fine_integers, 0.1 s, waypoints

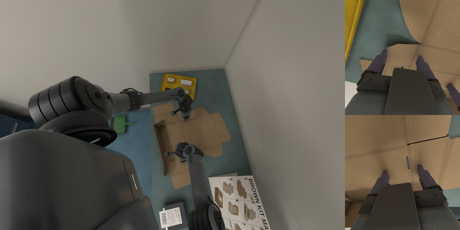R 269 111 815, 0 0 -100, -12 -99 0, 80. L 406 360 831, 1 4 -100, -12 -99 -4, 82. Base. Head 66 69. Camera 183 51 1779, 15 33 -93, 91 -41 0
26861,11121,81470,31354,-1910,-43,7975,40597,36039,83102,-30993,1845,-92,8219,0,0,0,11533,11998

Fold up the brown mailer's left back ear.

26836,11110,80224,31348,-1889,-3,8000,40429,35550,82999,-31125,1935,-87,8000,-22,-5,2,11367,11999
